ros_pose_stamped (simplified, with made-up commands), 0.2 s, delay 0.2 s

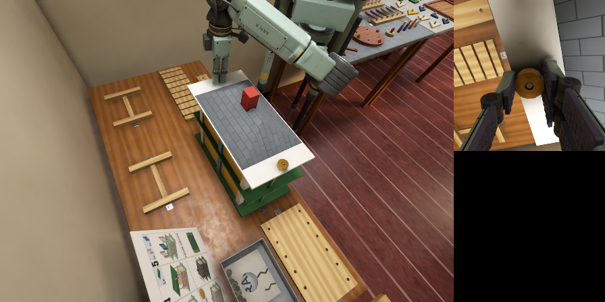R 530 -301 300, 0 0 -100, 89 46 0, 27. Base. Camera 1119 -164 771, -54 -7 -84, -23 97 7
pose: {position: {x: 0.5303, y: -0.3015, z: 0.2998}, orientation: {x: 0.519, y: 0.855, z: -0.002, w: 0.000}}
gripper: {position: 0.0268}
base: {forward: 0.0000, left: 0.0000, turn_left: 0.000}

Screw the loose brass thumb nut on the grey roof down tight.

pose: {position: {x: 0.5314, y: -0.3012, z: 0.2998}, orientation: {x: 0.476, y: 0.880, z: -0.003, w: -0.001}}
gripper: {position: 0.0370}
base: {forward: 0.0002, left: 0.0000, turn_left: 0.000}
